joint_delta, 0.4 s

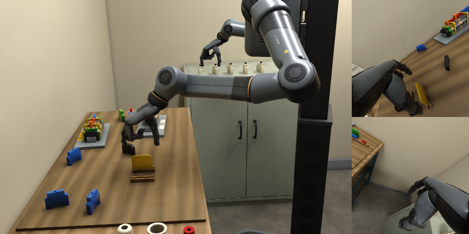R joints -28 48 21 124 51 -63 5, 418 -480 172, 0 -1 -100, 100 0 0, 47, tips 16 3 123, 27 89 125, 6 44 75, -13 40 67. L joints -35 44 5 128 14 -60 48, 382 450 108, 0 1 -100, -88 -47 0, 56, tips 16 3 123, 28 -96 125, 6 -44 75, -13 -40 66. Torso joints 805. Base. Camera -105 1371 546, 35 -88 -33, -93 -35 -5

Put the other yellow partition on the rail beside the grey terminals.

R500500500500500500500499t500500500i500500500m500500500r500500500 L498491494484488521498501t500500500i500500500m500500500r500500500 B500500500
